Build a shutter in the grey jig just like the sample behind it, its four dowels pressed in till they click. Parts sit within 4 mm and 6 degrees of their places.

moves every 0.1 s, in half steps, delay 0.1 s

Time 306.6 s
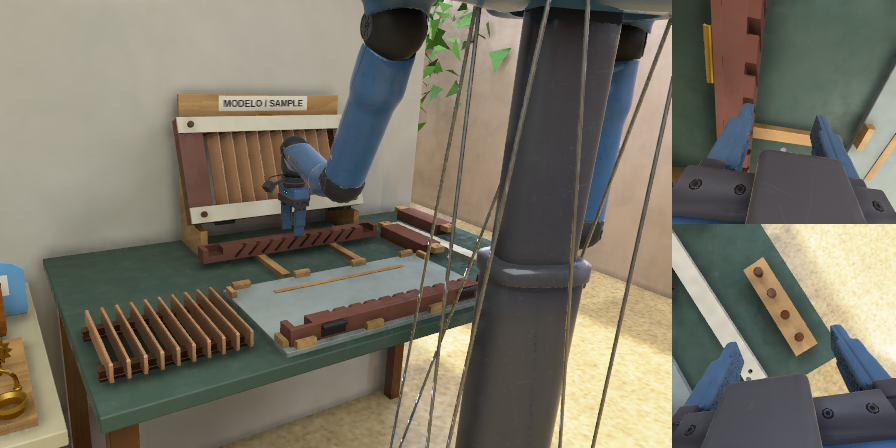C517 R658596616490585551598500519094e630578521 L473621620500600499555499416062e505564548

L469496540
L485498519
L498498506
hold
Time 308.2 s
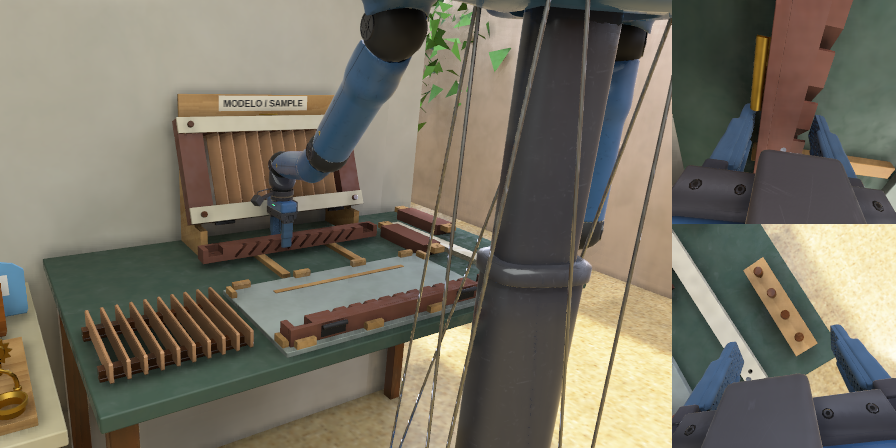C517 R658596616490585551598500519094e630578521 L466634630500600500555500416051e498552561

L502498500500500500490
L502498500502500500490
L500498500500500500490
L500498500500500500500
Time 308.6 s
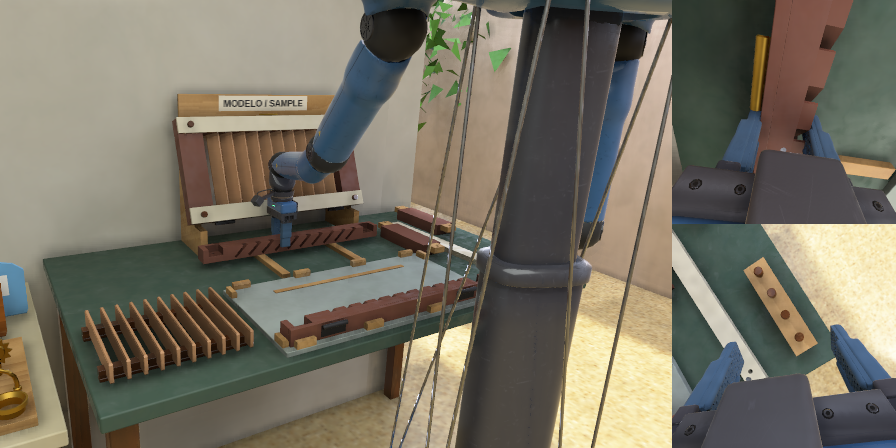C517 R658596616490585551598500519094e630578521 L466634630500600500555500416045e498553560

hold
hold
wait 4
L502496500
hold
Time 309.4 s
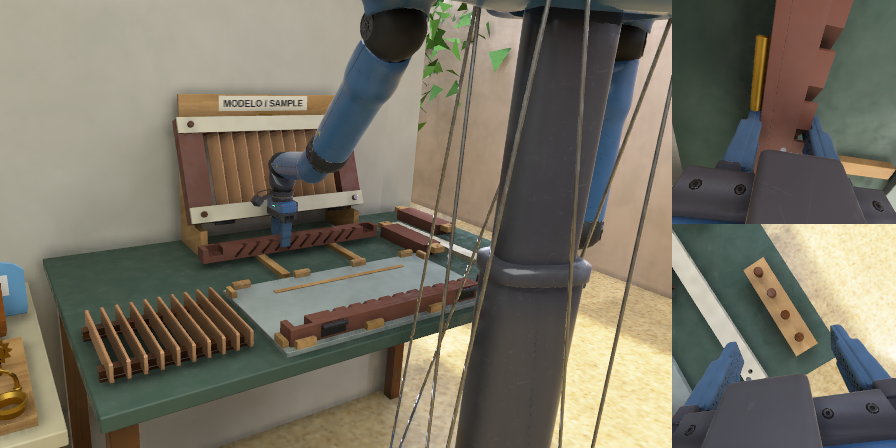C517 R658596616490585551598500519094e630578521 L466634630500600500555500416045e498553561

hold
hold
L500478500
L502460494
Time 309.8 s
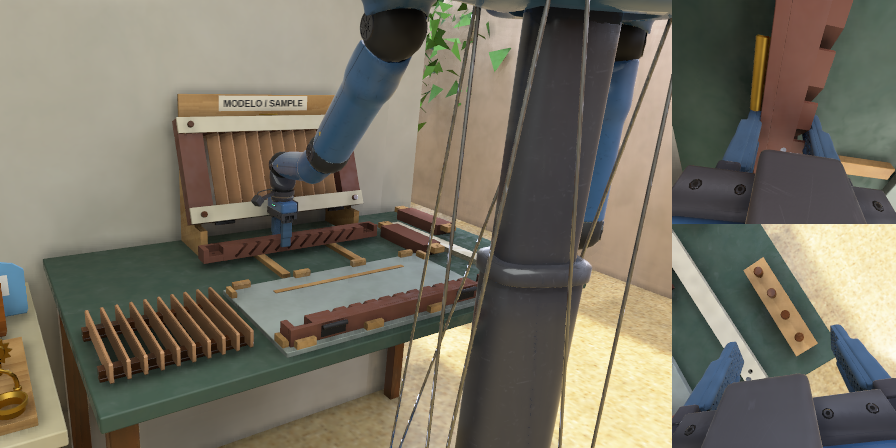C517 R658596616490585551598500519094e630578521 L466634630500600500555500416045e498553560

L518458473
L534462446
L550476426
L557492414
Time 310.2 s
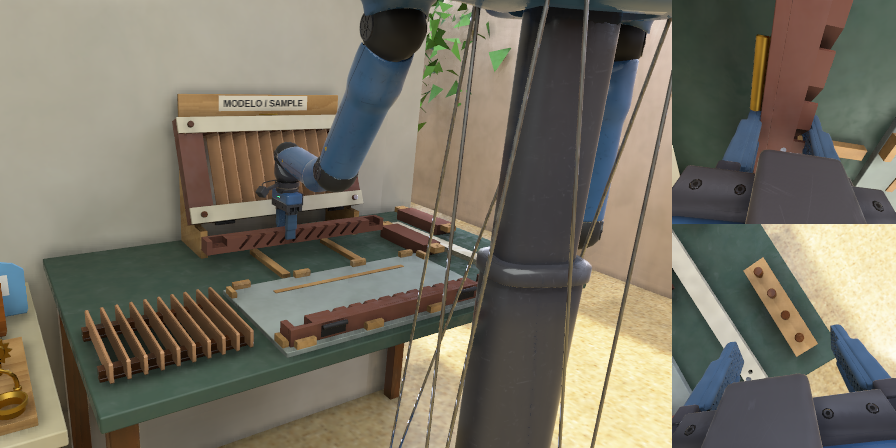C517 R658596617490585551598500519094e630578521 L471625622500600500555500416045e503561551

L559500410
L559500412
L561500412
L559500412
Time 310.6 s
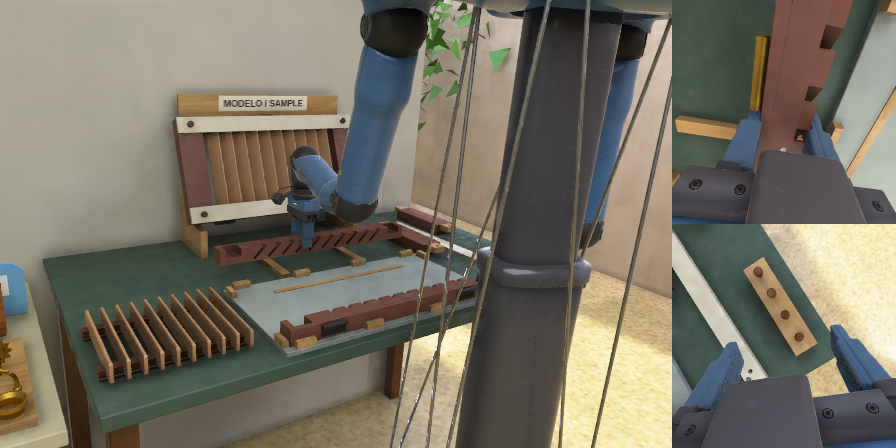C517 R658596616490585551598500519094e630578521 L484625602499600500555500416045e513573531

L557500414
L554500422
L541506441
L523510466
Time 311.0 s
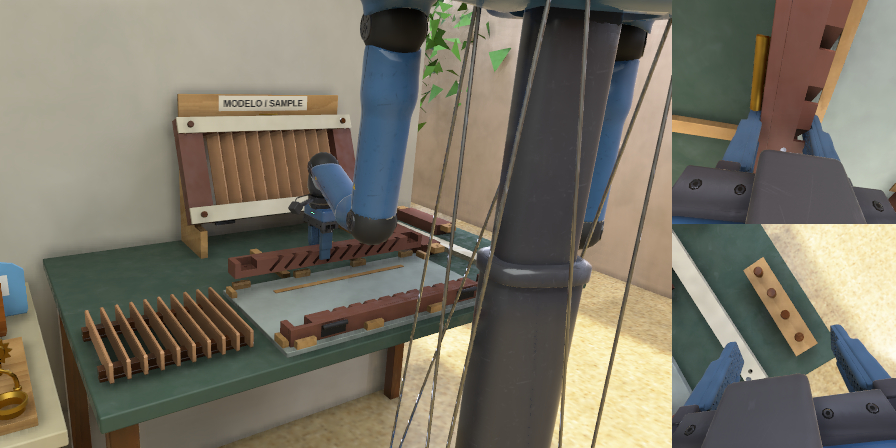C517 R658596616490585551598500519094e630578521 L496626584499600500555500416045e522578511

L509508485500500500500
hold
L500498500500500498500
hold
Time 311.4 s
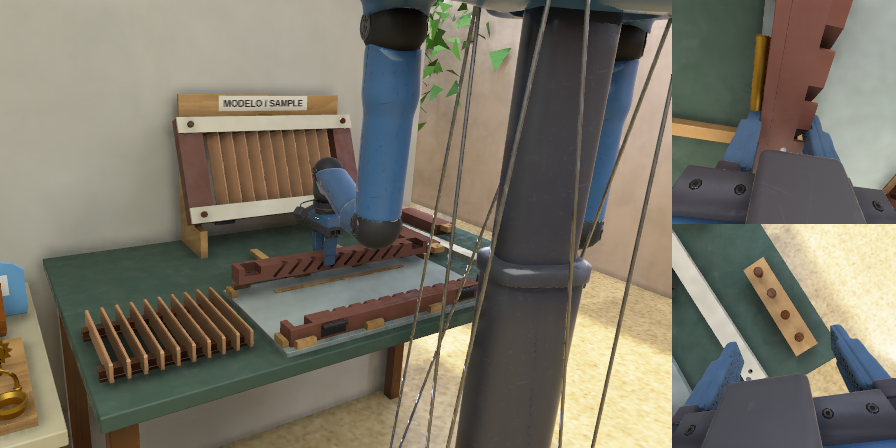C517 R658596616490585551598500519094e630578521 L498627581499600500555500416045e524578506

L502498500
L500506500502500498500
L500512502
L500516502
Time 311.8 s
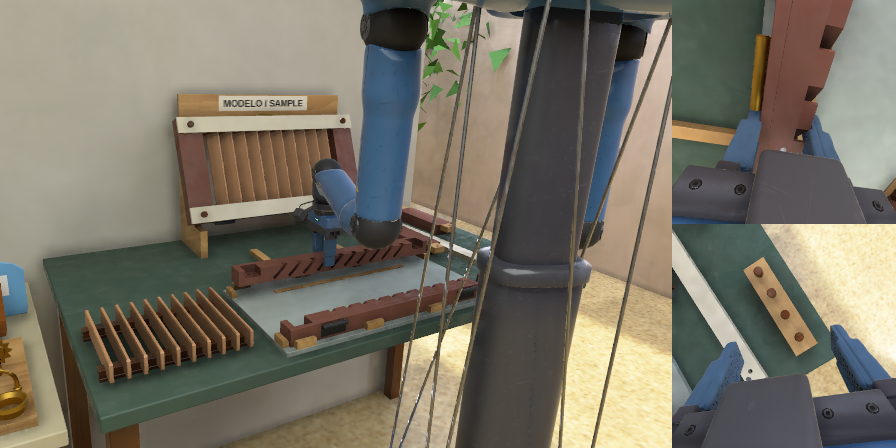C517 R658596616490585551598500519094e630578521 L498629581500600500555500416045e524578506

L500516500
L500518500
L500520498
L500514500500500500500
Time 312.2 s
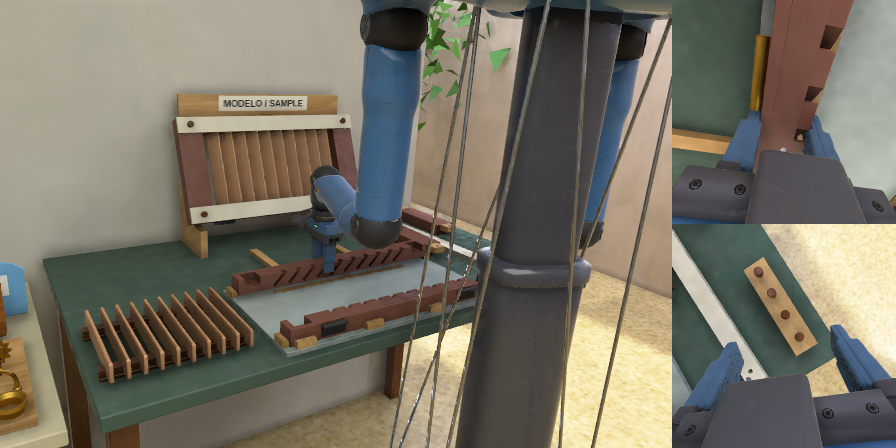C517 R658596616490585551598500519094e630578521 L498633581501600501555500416045e524578506

L500508502
L500500504500500500500
hold
L500498502502500500517
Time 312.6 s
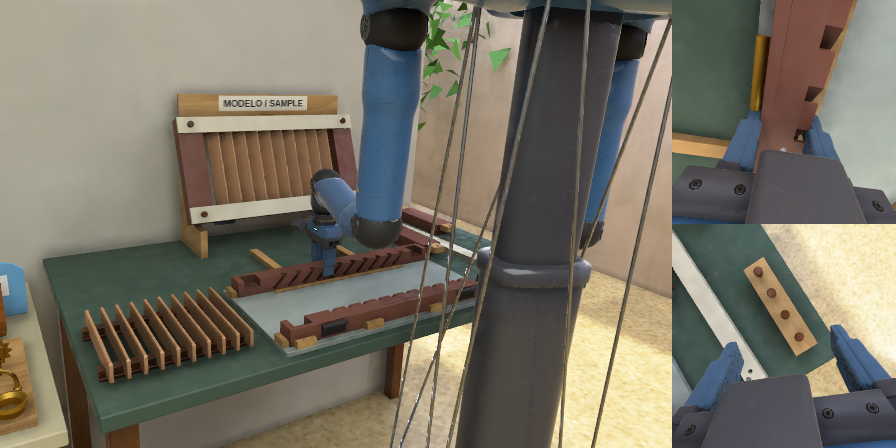C517 R658596616490585551598500519094e630578521 L498635581500600500555500416045e524578506

hold
hold
hold
hold
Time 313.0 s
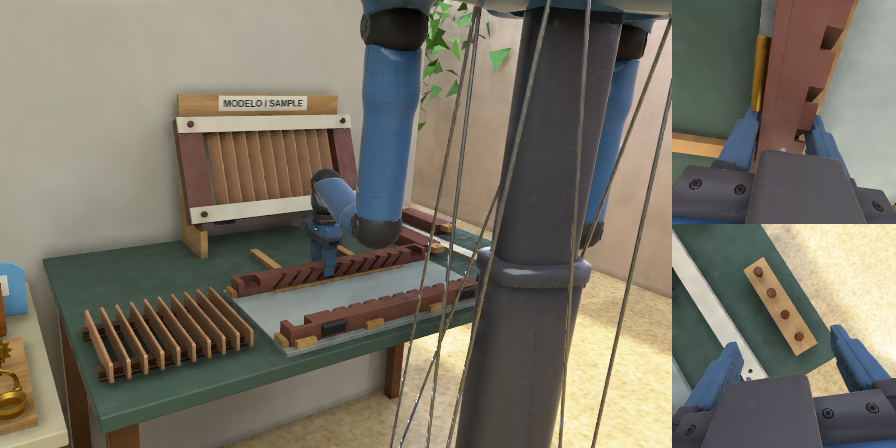C517 R658596616490585551598500519094e630578521 L498635582500600500555500416057e524578506

hold
L500498498
L500484498
L500470498
L500458500
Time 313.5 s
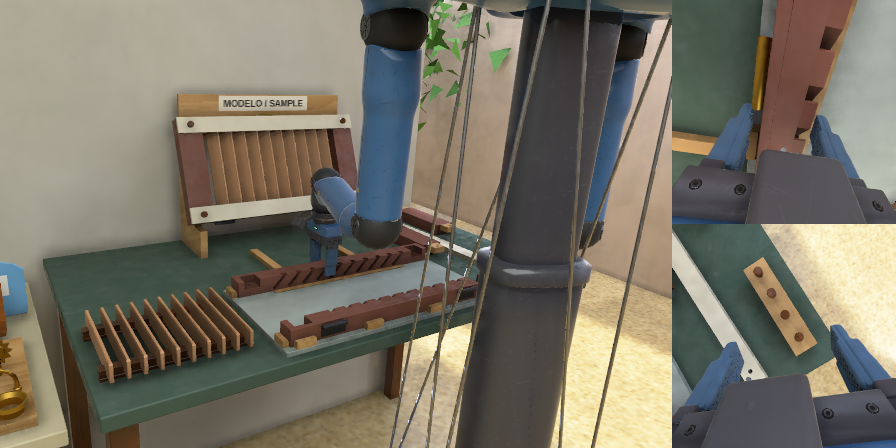C517 R658596616490585551598500519094e630578521 L498633581500600501555500416062e524578506

L494452500500498500500
L464462493502486498500
L431476487506476496500
L409486483508468497500
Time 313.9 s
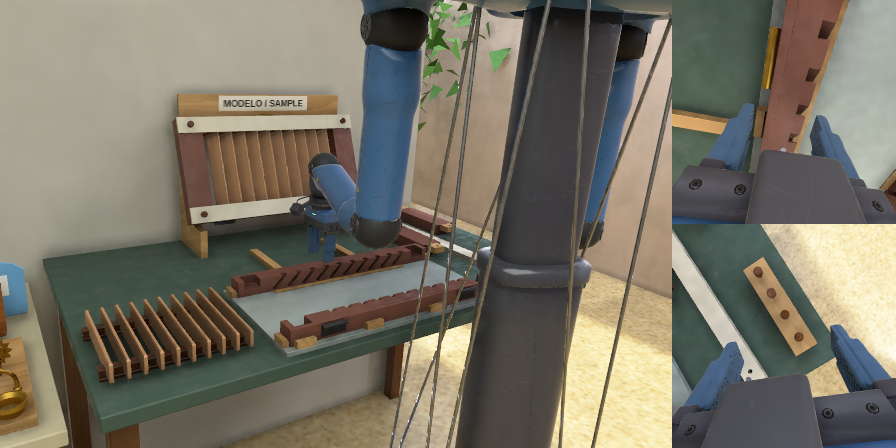C517 R658596616490585551598500519094e630578521 L494624581501600502559501419062e524578507

L399492480508466497460
L395496480508464497460
L395494480510464499460
L395494480510464499500
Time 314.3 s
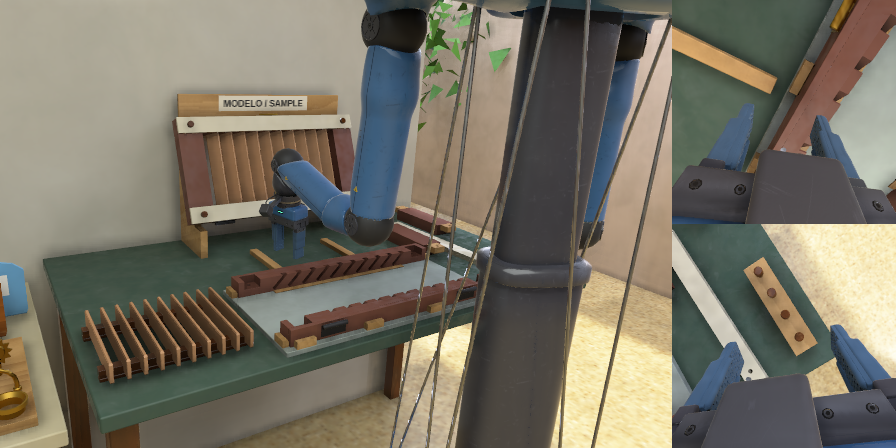C517 R658596616490585551598500519094e630578521 L473622577503600509577503437062e520578510

L397494480508464499470
L395494482508464499500
L395494482510464497500
L393494480510464497500
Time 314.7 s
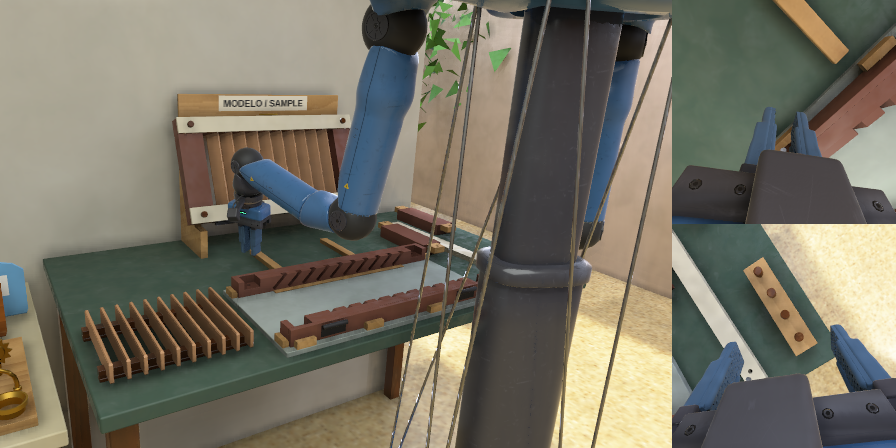C517 R658596616490585551598500519094e630578521 L450620572501599517592505461020e511576514

L395492480508464499500
L395492480508464499500
L395492480510464497500
L395492480510464499500
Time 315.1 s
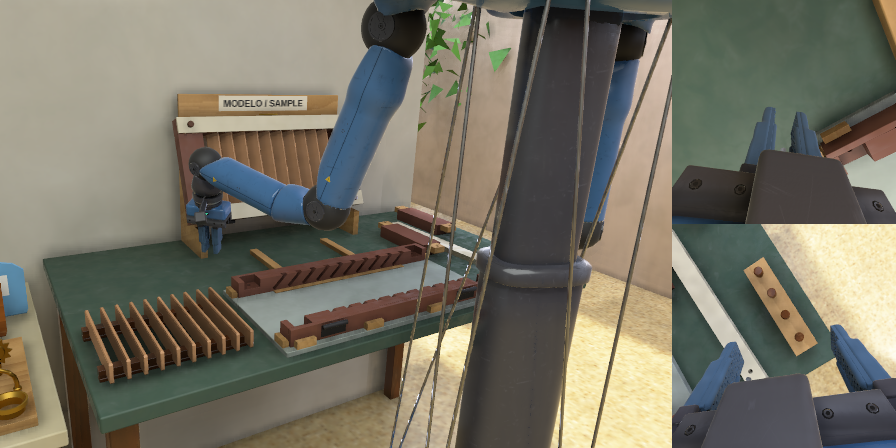C517 R658596616490585551598500519094e630578521 L426619568498597524599505488020e497573518

L395492480510464499500
L399494480508466499500
L405494483508468499500
L427494486506476498500
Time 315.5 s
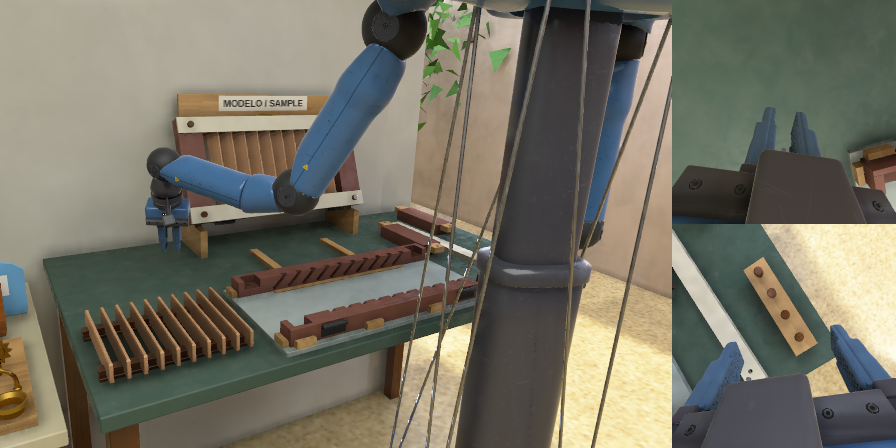C517 R658596616490585551598500519094e630578521 L402618564493595530599502516020e482566519

L451494490504484500500
L476496496502492500500
hold
L502500500
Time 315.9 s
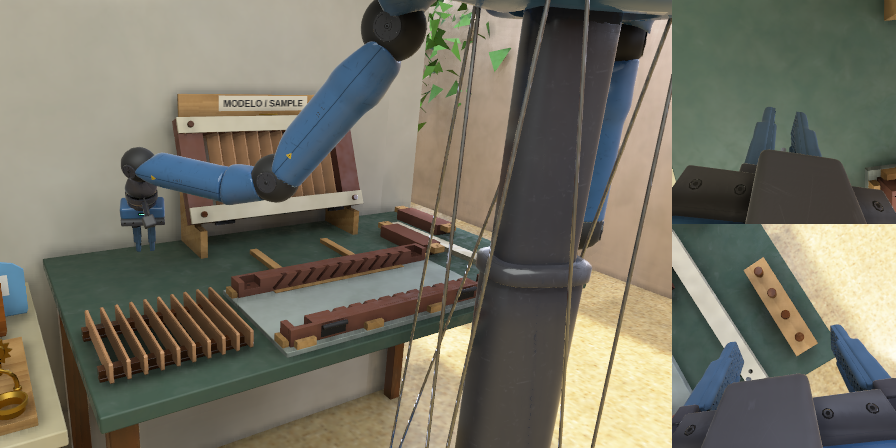C517 R658596616490585551598500519094e630578521 L390617561490594533596500529020e473560519

hold
hold
hold
hold
L500502500
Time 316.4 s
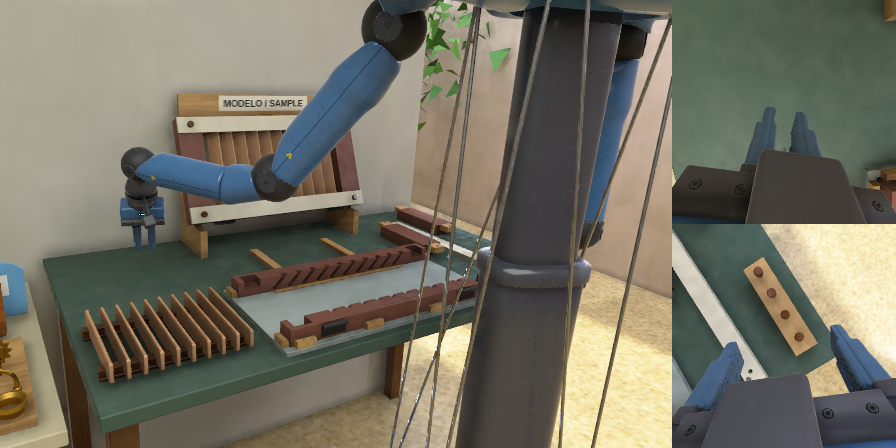C517 R658596616490585551598500519094e630578521 L390617561490594533596500529020e473560519

hold
hold
hold
B496499504
B485496516
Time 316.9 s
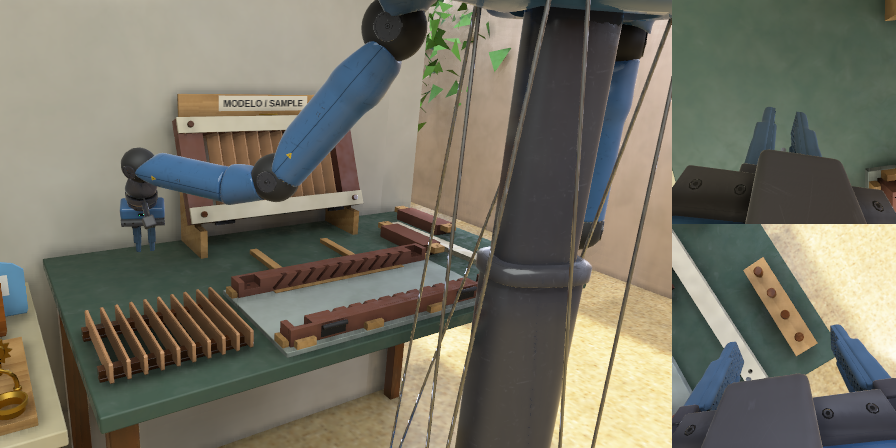C517 R658596616490585551598500519094e630578521 L390617561490594533596500529020e473560519

B471492532
B459488545
B451485552
B449485554
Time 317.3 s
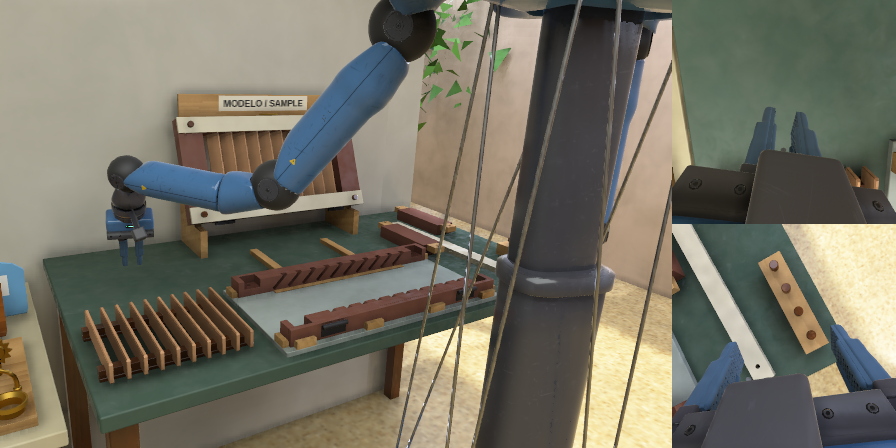C517 R651597614486586550596500528094e633578515 L390618534487594531593500538020e476560499

B454486551
B464489541
B477493526
B492497511
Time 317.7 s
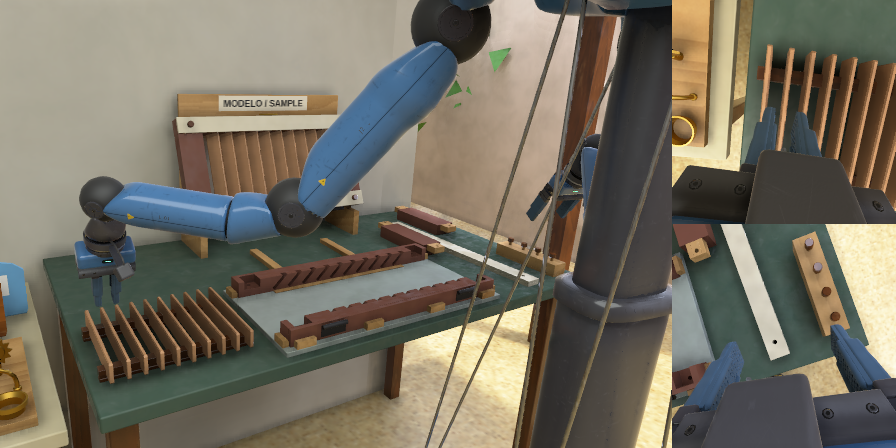C517 R644595601478585548591500542094e639578504 L398617483482594530586500551020e487560464

hold
hold
L498502500500498500500
hold
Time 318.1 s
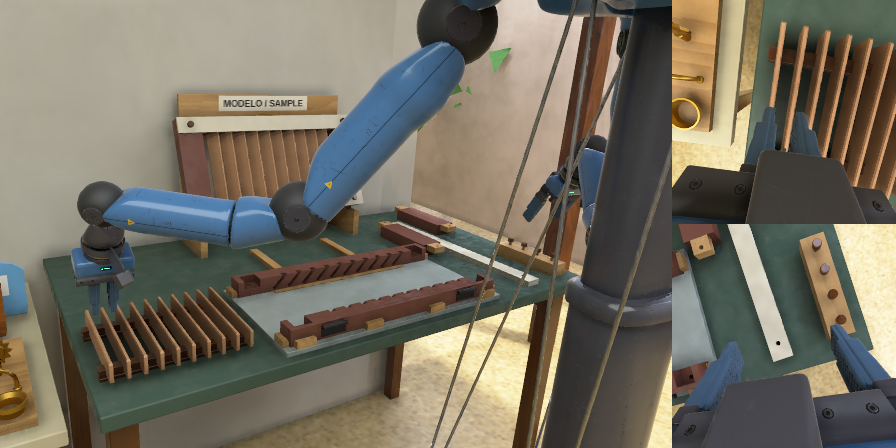C517 R642596603477585547590500544094e640578503 L398618480482594529585500553020e489560460

hold
hold
hold
hold
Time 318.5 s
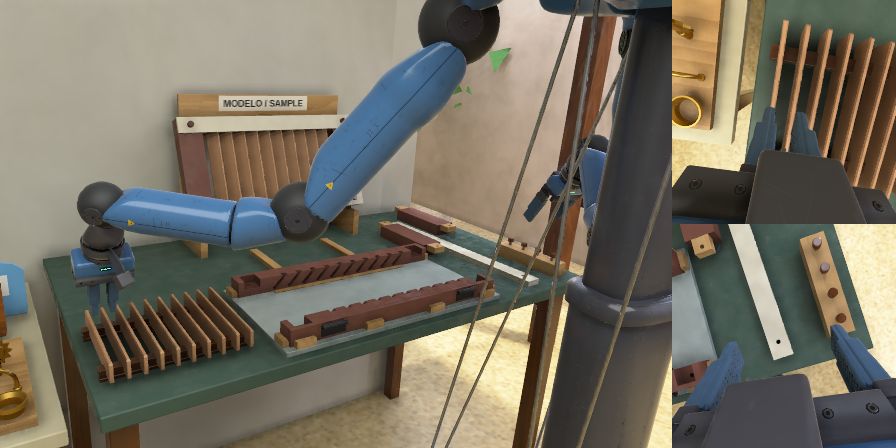C517 R643596601477585547590500544094e640578503 L399617479481594529584500554020e489560460

hold
L494516496
L489532491
L487542491
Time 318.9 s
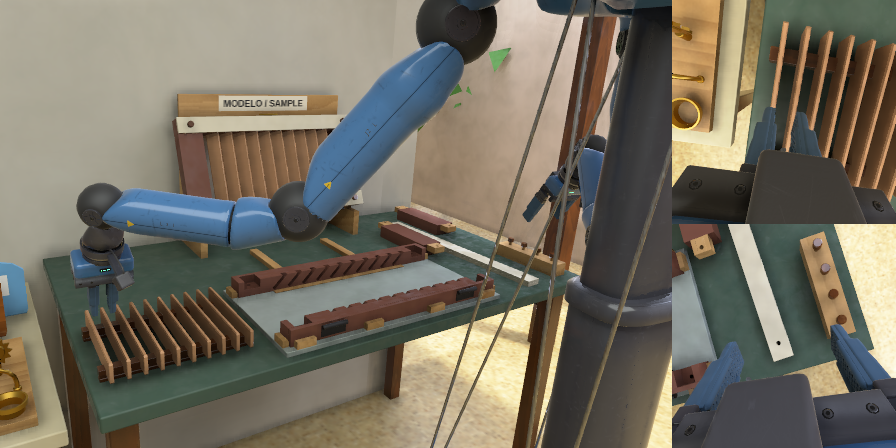C517 R642596602477585547590500543094e640578503 L398619479482594529584500554020e489560460

L487548493
L492546497
L496536500498500502480
L500528500
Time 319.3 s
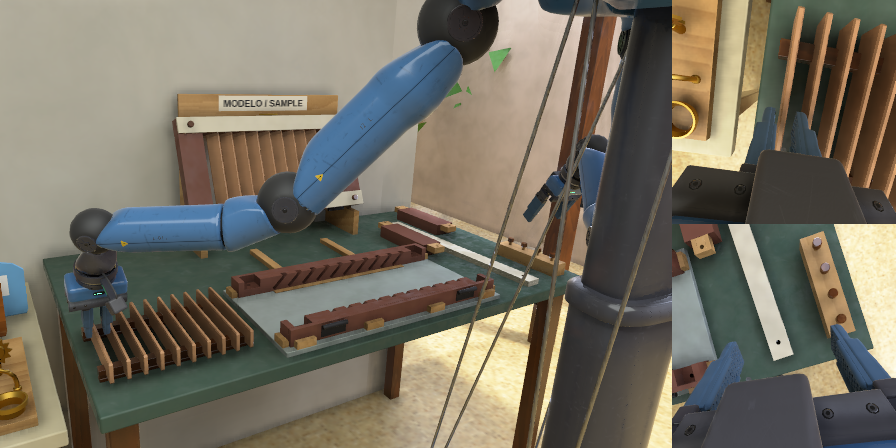C517 R642596602477585547590500544094e640578503 L395629478482594529584500554020e484556459

L500518500500500500500
L500508500
hold
hold
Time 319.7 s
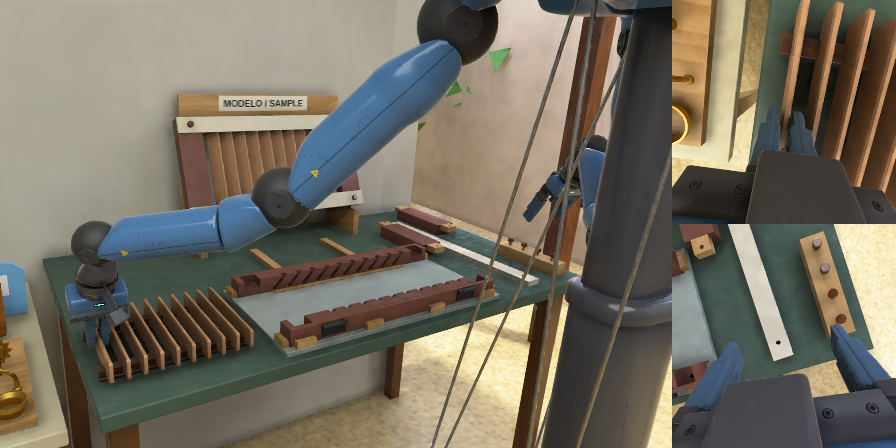C517 R642596602477585547590500544094e640578503 L395634478482594529584500554007e482554460

hold
hold
hold
L500482500
L500462500
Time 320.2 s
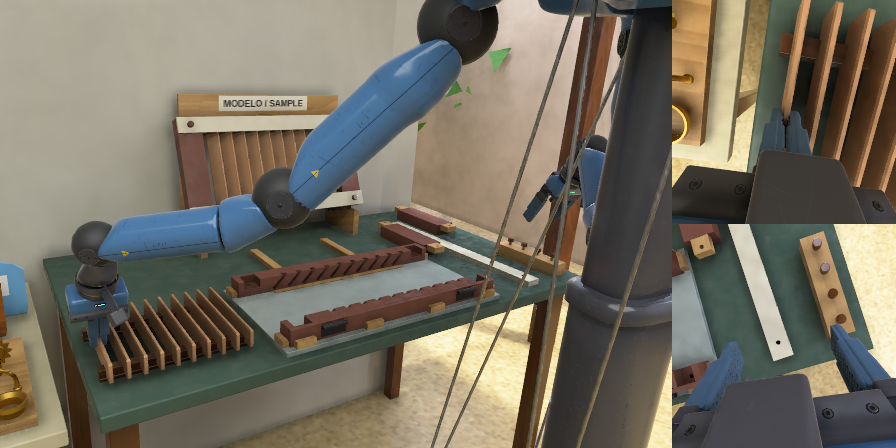C517 R642596602477585547590500543094e640578503 L395633478482594529584500554006e482555460

L500448500
L504444502
L525454516498500504500
L550468532493500510500
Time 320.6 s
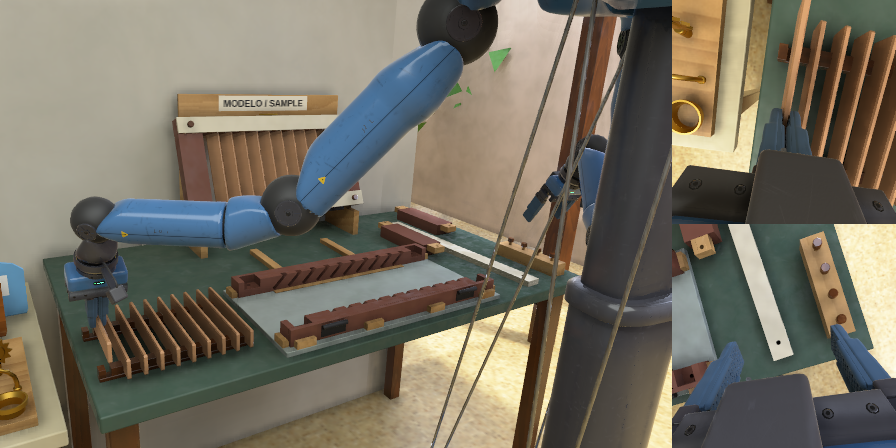C517 R642596602477585547590500543094e640578503 L396622478481594528584501554006e486558460

L569484545491500513500
L580496552491500515500
L584502555491500515500
L582504554491500515500
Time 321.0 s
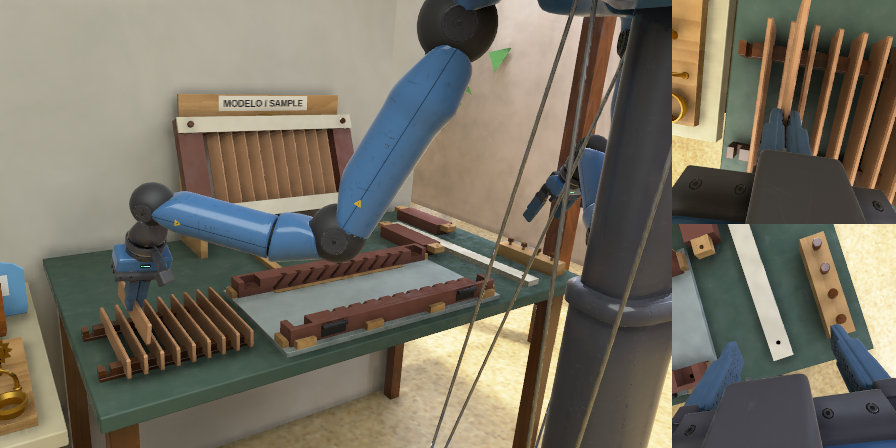C517 R642596602477585547590500543094e640578503 L412619489471593522583514554006e505569464

L582504552491500515500
L580504552491500515500
L580504552491500515500
L582502552491500515500
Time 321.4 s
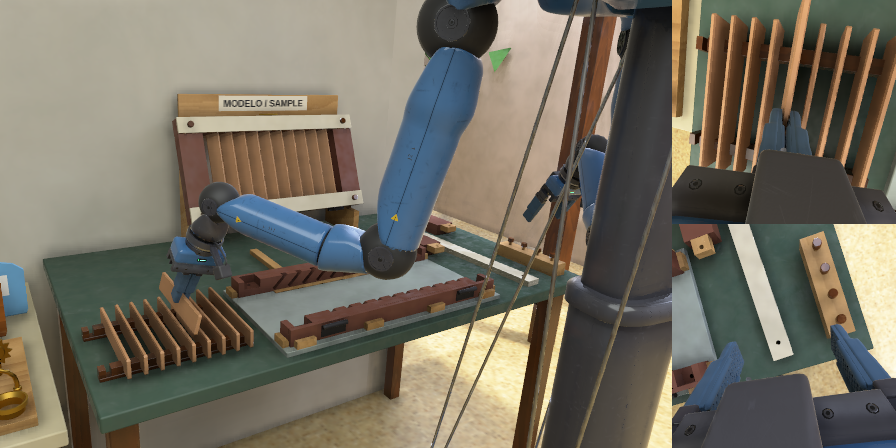C517 R642596602477585547590500543094e640578503 L430620500459590514581528552006e526576464

L582502552491500515500
L582502552491500513500
L580502552491500513500
L580502552491500515500
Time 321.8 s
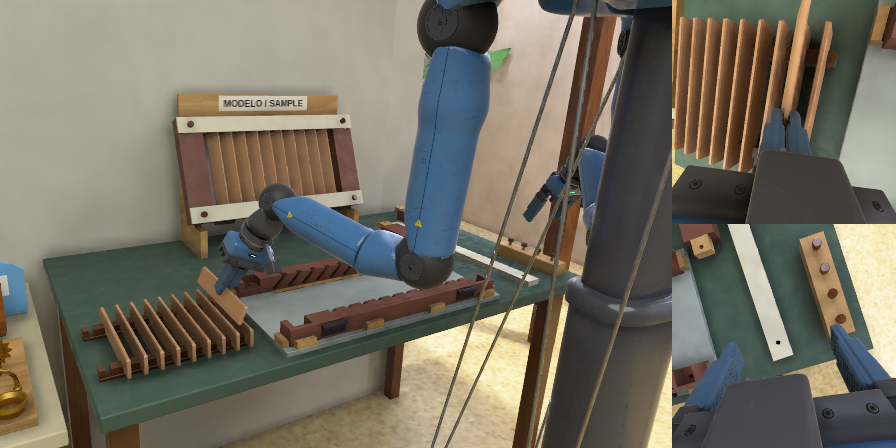C517 R642596602477585547590500543094e640578503 L449620512449586507576541550006e541578460

L580502554491500515500
L580500554491500515500
L582502552489500513500
L582502552489502513500
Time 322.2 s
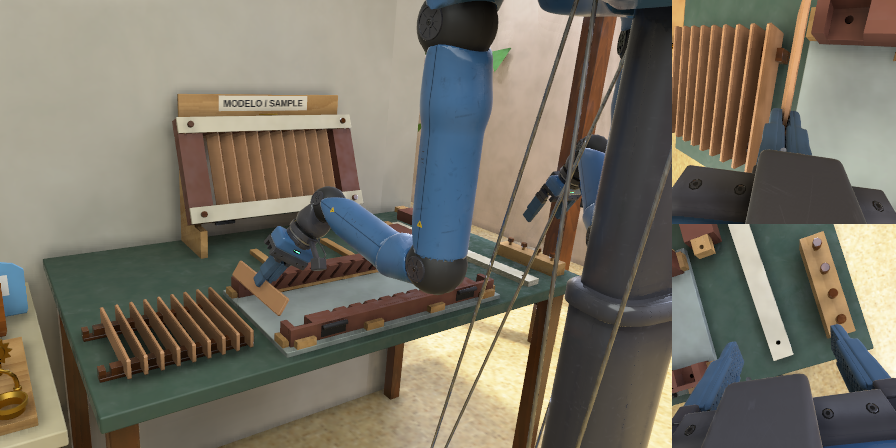C517 R642596602477585547590500543094e640578503 L467620524439579501570554546006e545578456

L580502552491500513500
L580502552491500513500
L578500552489500513500
L571502548491500511500
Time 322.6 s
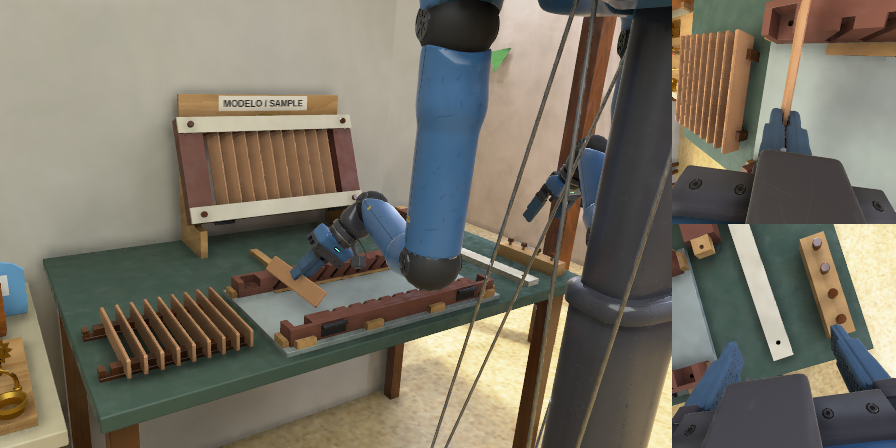C517 R642596602477585547590500543094e640578503 L485620536430571495563565542006e543578459

L552508534493500508500
L529514518496500504500
L511510509498500502500
hold
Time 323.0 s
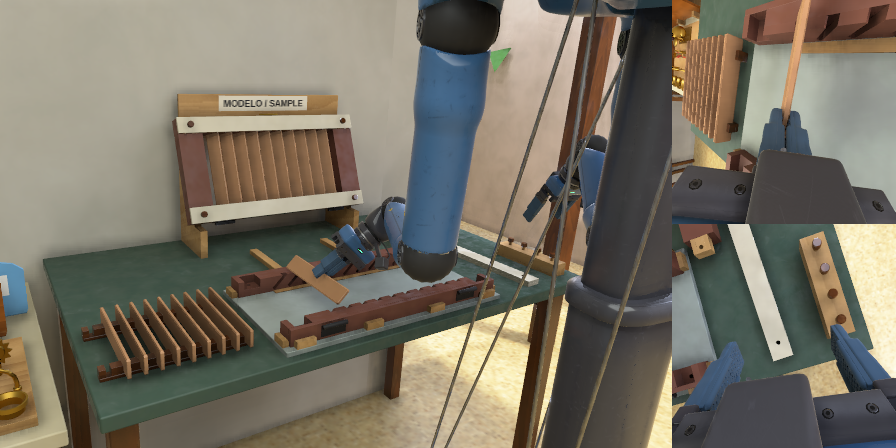C517 R642596602477585547590500543094e640578503 L495622542425566492559571539006e543578467

L500500500
hold
L500502498
L496506494
